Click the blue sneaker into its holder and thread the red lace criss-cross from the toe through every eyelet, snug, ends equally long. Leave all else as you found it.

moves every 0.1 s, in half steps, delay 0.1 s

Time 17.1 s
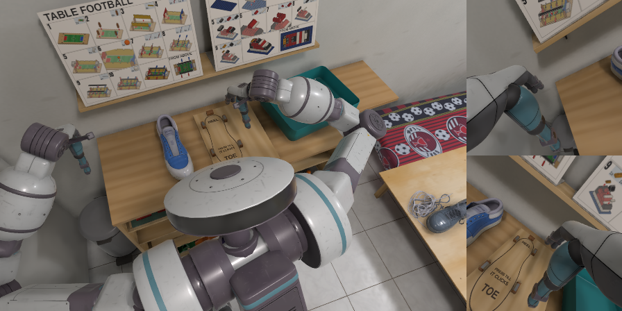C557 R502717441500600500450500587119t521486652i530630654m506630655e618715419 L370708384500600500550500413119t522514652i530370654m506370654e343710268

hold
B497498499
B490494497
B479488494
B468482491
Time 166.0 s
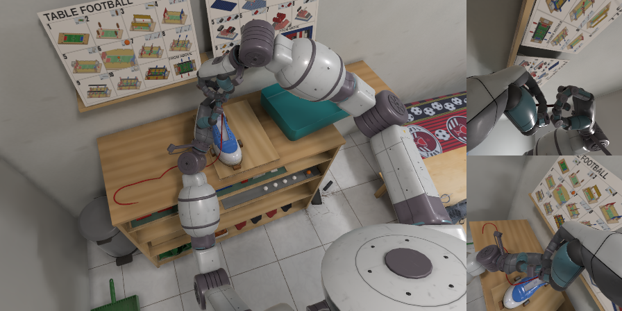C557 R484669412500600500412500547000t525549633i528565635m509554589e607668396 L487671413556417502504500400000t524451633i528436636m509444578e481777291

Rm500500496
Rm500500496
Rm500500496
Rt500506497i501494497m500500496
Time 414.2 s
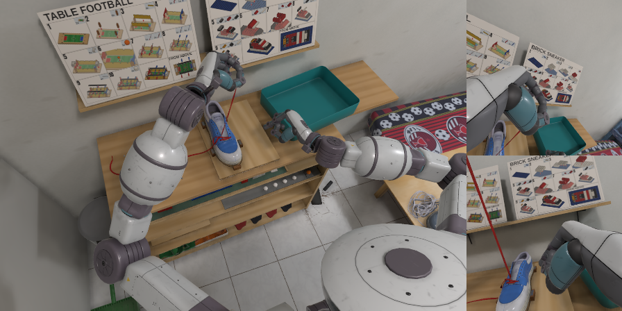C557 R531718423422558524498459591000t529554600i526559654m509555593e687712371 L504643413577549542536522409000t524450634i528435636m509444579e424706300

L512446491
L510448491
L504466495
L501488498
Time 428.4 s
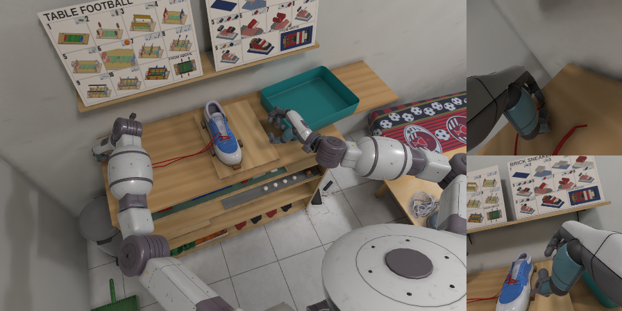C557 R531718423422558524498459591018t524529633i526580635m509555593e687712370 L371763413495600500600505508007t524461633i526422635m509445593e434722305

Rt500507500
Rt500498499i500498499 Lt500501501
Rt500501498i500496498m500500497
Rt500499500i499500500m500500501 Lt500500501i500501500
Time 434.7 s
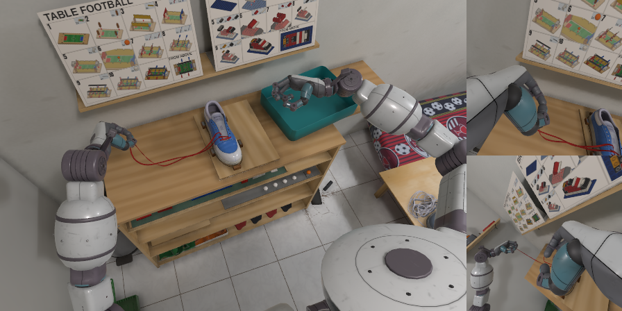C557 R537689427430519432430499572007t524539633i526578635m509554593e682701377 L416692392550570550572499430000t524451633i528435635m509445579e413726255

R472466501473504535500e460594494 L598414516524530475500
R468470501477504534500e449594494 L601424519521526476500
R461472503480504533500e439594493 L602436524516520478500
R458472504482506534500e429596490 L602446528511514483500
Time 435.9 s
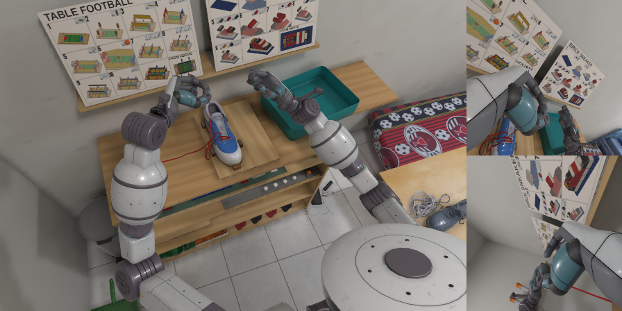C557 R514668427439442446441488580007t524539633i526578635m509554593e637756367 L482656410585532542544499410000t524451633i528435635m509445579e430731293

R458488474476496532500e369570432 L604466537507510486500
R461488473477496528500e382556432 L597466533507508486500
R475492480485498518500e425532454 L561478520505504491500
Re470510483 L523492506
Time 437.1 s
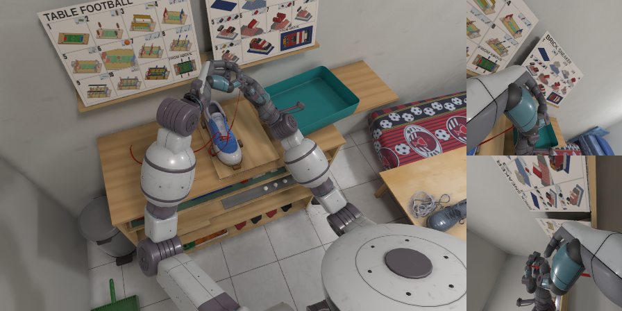C557 R506664421456422456441488580007t524539633i526578635m509554593e607772351 L504648417590521537538500408000t524451633i528435635m509445579e443732309

hold
hold
hold
hold
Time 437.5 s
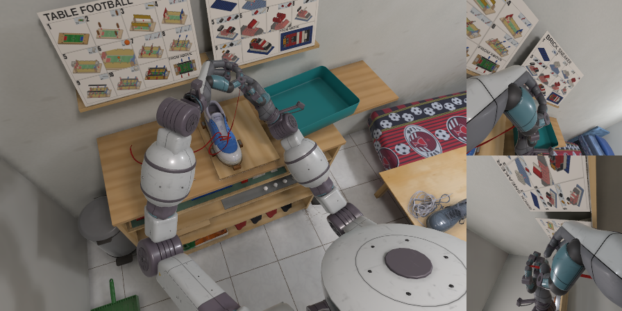C557 R506664421456422456441488580007t524539633i526578635m509554593e607772351 L504648417590521537538500408000t524451633i528435635m509445579e443732309

hold
hold
hold
hold
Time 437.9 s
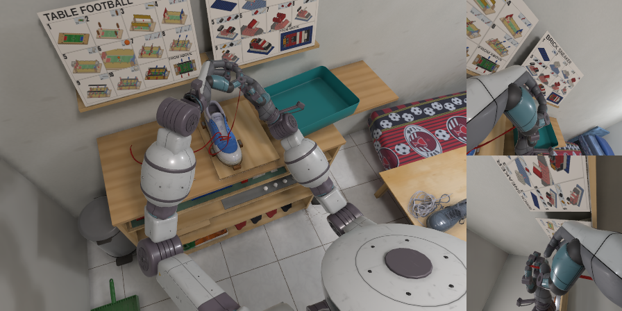C557 R506664421456422456441488580007t524539633i526578635m509554593e607772351 L504648417590521537538500408000t524451633i528435635m509445579e443732309

hold
hold
hold
hold
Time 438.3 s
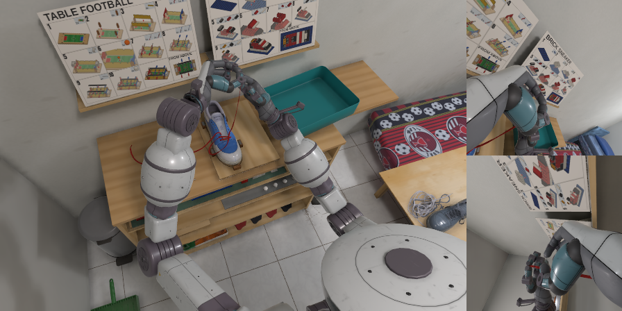C557 R506664421456422456441488580007t524539633i526578635m509554593e607772351 L504648417590521537538500408000t524451633i528435635m509445579e443732309

hold
hold
hold
hold
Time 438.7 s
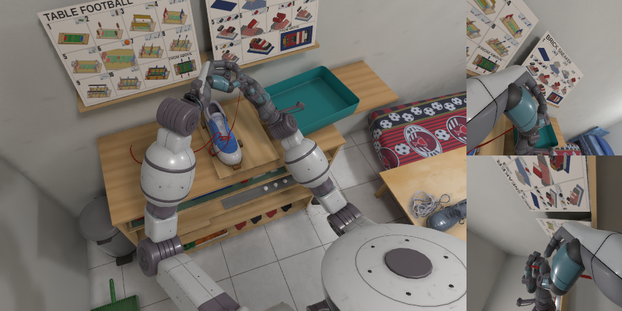C557 R506664421456422456441488580007t524539633i526578635m509554593e607772351 L504648417590521537538500408000t524451633i528435635m509445579e443732309

hold
hold
hold
hold
R491490490
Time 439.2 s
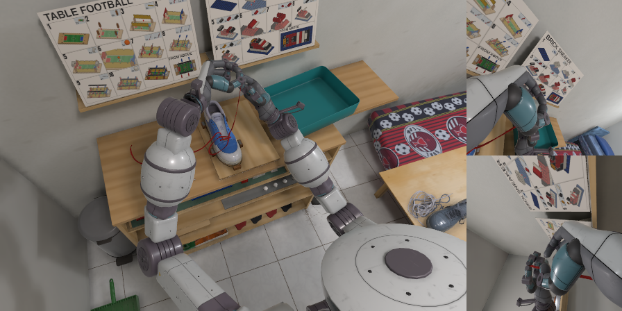C557 R506664421456422456441488580007t524539633i526578635m509554593e607772351 L504648417590521537538500408000t524451633i528435635m509445579e443732309

R481482482
R478478479
R479482482
R486486485
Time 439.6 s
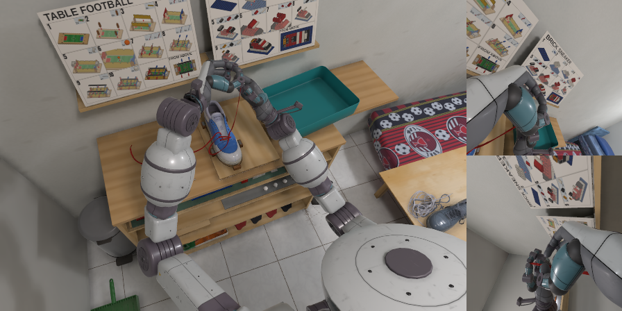C557 R503661419456422456441488580007t524539633i526578635m509554593e606771352 L504648417590521537538500408000t524451633i528435635m509445579e443732309

R494492492
R499496496
hold
hold
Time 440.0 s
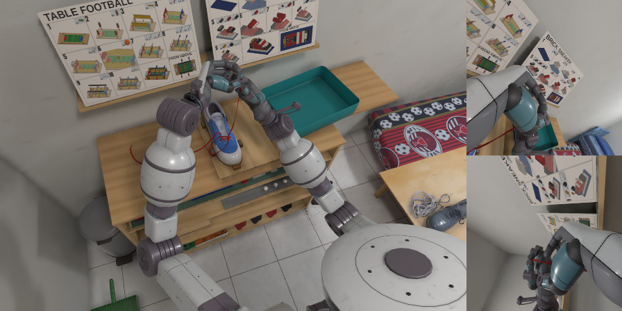C557 R501659417456422456441488580007t524539633i526578635m509554593e605770352 L504648417590521537538500408000t524451633i528435635m509445579e443732309

Rt500502500i500498500
Rt500505500i500495500
hold
Rt500504500i501495500
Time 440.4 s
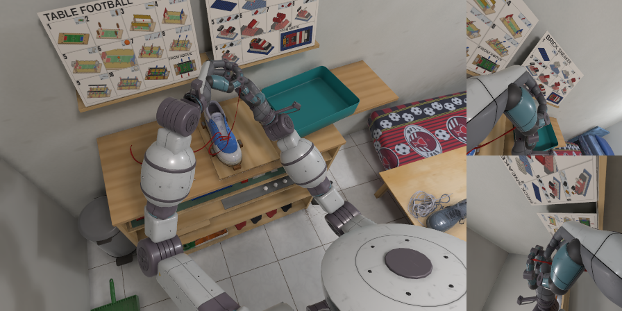C557 R501659416456422456441488580004t524540633i526576635m509554593e605770352 L504648417590521537538500408000t524451633i528435635m509445579e443732309

Rt500503500i501495500
Rt500503500i501495500
Rt500503500i500495500
Rt500504500i500495500
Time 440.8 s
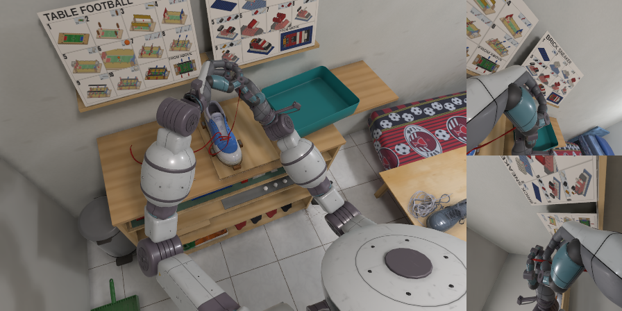C557 R501659416456422456441488580000t524545633i528569635m509554593e605770352 L504648417590521537538500408000t524451633i528435635m509445579e443732309

Rt500504500i500495500
Rt500504500i501495499
Rt500505499
Rt500505499
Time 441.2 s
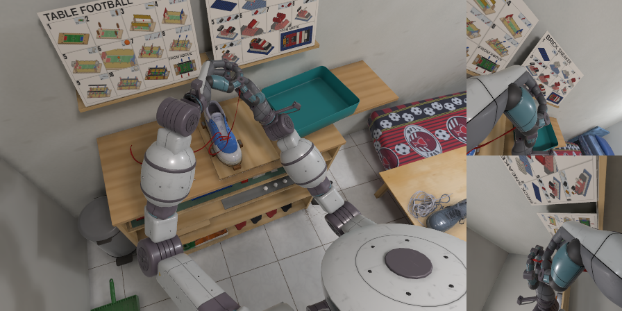C557 R501659416456422456441488580000t524548634i528565636m509554593e605770352 L504648417590521537538500408000t524451633i528435635m509445579e443732309

Rt500503498m500500499
Rt501505497i501495497m500500497
Rt501507496i501493496m500499496
Rt501509495i501491494m500500496
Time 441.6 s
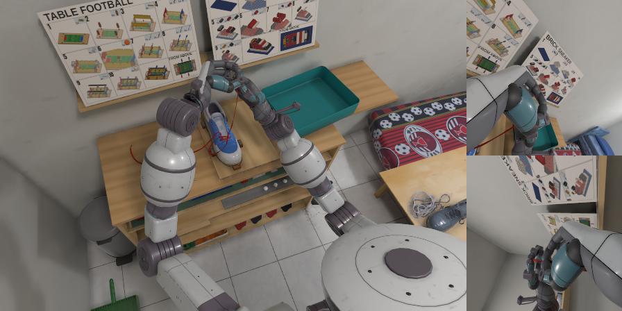C557 R501659416456422456441488580000t524548634i528565636m509554592e605770352 L504648417590521537538500408000t524451633i528435635m509445579e443732309

Rt501511494i502490493m500500496
Rm500500496
Ri502490494m500500496
Rm500500496
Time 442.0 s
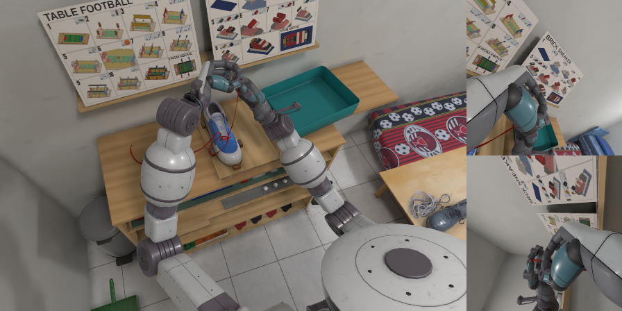C557 R501659416456422456441488580000t525549634i528565636m509554587e605770352 L504648417590521537538500408000t524451633i528435635m509445579e443732309

Rm500500496
Rm500500496
Rm500500496
Rm500501497
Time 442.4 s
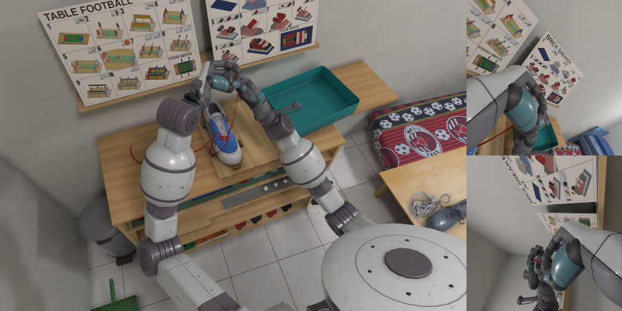C557 R501659416456422456441488580000t524549634i528564636m509554582e605770352 L504648417590521537538500408000t524451633i528435635m509445579e443732309

hold
Rm500501499
R502498501505500493500 L500500500501500504500
R506496502514500479500 L501500498501498515500
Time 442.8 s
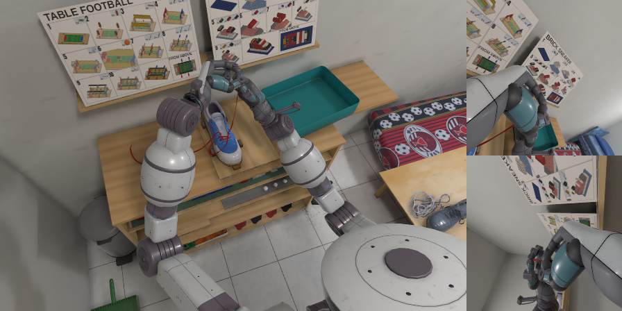C557 R501659416456422456441488580000t524549634i528564636m509556579e605770352 L504648417590521537538500408000t524451633i528435635m509445579e443732309

R511494504522500468500e611432580 L503498497502494524500
R513496505526500463500e624412587 L506498496501494528500
R511494504526502463500 L504498495501492528500
R509496505527502461500 L502496494501490528500
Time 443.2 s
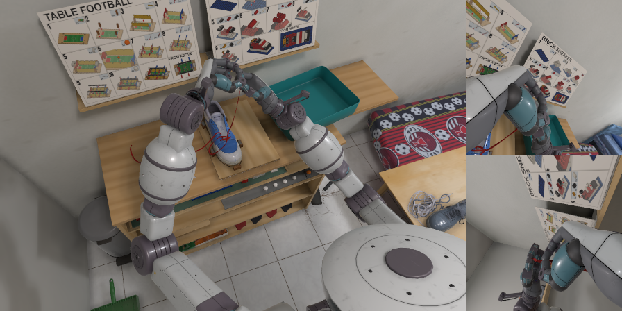C557 R502659417441441445439489578000t524549634i528564636m509556578e623759366 L504649416584535541541507409000t524451633i528435635m509445579e439727309

R509496505525502460500 L501496496499490527500
R511494506525502460500 L503496497499490527500
R511494504527500461500 L505498498499488527500
R511492506527500461500 L506500496498486525500
